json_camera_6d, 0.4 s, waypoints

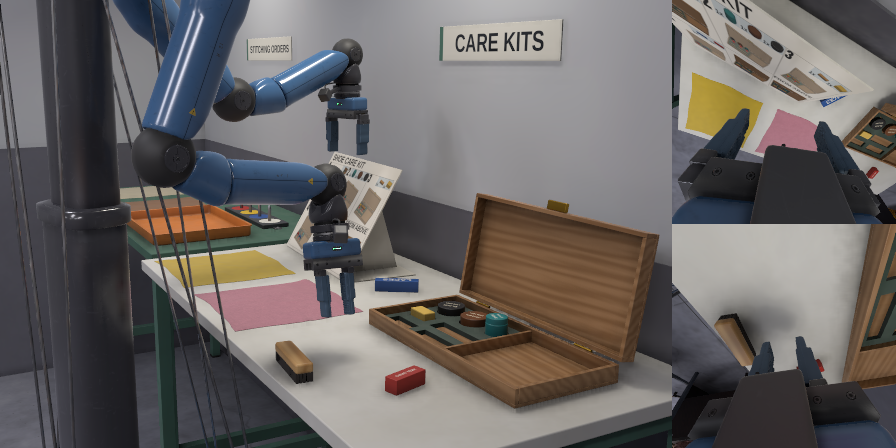R 3 152 1423, 9 100 -3, 92 -8 38, 34. L 27 -185 1948, 0 98 20, 67 15 -73, 94. Base. Camera 525, 0 -98 -20
{"right": {"position": [0.003, 0.152, 1.423], "rotation": [-0.378, 0.061, 0.924, 0.921, -0.076, 0.382], "gripper": 0.034}, "left": {"position": [0.027, -0.185, 1.948], "rotation": [0.744, -0.136, 0.654, 0.668, 0.149, -0.729], "gripper": 0.094}, "base": [0.000, 0.000, 0.000]}

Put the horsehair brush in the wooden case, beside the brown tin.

{"right": {"position": [-0.066, 0.172, 1.357], "rotation": [-0.345, 0.152, 0.926, 0.931, -0.072, 0.358], "gripper": 0.034}, "left": {"position": [0.027, -0.185, 1.948], "rotation": [0.744, -0.137, 0.654, 0.668, 0.149, -0.729], "gripper": 0.094}, "base": [0.000, 0.000, 0.000]}
